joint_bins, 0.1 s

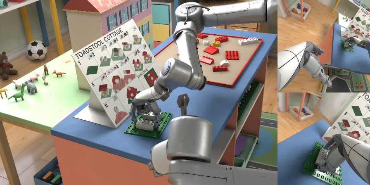R joints 78 38 -88 107 46 -91 119, 669 -73 26, 0 -1 -100, 88 -47 0, 37, tips 13 14 134, 17 87 135, 7 48 68, -11 46 60. L joints 51 69 -41 75 -62 81 -157, 602 299 176, -53 -63 -57, -83 25 50, 104, tips 9 10 133, 25 -112 135, 6 -113 135, -11 -113 131. Torso joints 593. Base. Camera 719 974 716, -3 -88 -48, -100 7 -7

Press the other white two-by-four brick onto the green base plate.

129 129 129 129 129 127 128 60 128 121 129 128 135 129 128 128 128 128 128 128 128 128 128 129 128 128 128 255 128 128 128 128 128 128 128 128 128 128 128 128 128 128 128 128
